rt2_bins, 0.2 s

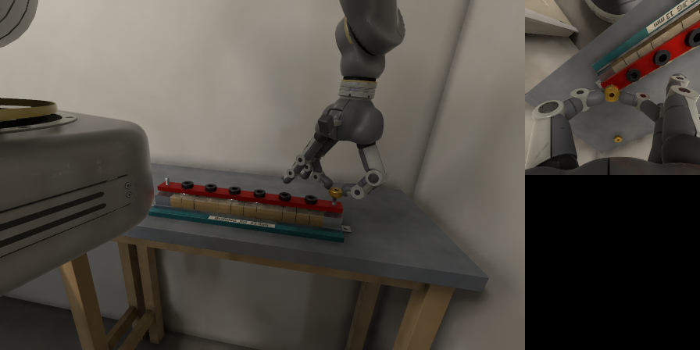R 478 -204 89, 2 3 -100, 32 95 4, 21, tips 0 -24 158, 30 103 174, 0 20 160, -30 98 175. Base. Camera 15 -262 268, 85 41 -33, 45 -89 5

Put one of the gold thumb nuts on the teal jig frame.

0 128 128 126 128 128 128 244 128 128 128 128 128 128 128 128 128 128 128 128 128 128 128
